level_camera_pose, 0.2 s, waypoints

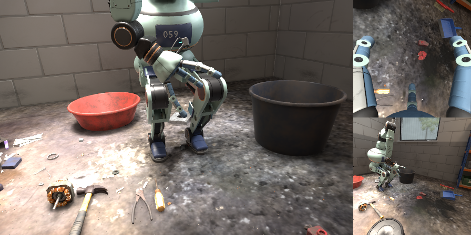R 55 193 692, 75 65 -8, -9 -2 -100, 142, tips 0 -82 147, 71 41 147, -71 41 147. Camera 592, -2 37 93, 100 5 0
R514548423575565492491498400142t500500500i500500500m500500500

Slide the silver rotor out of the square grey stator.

R502555423569572493493497400142
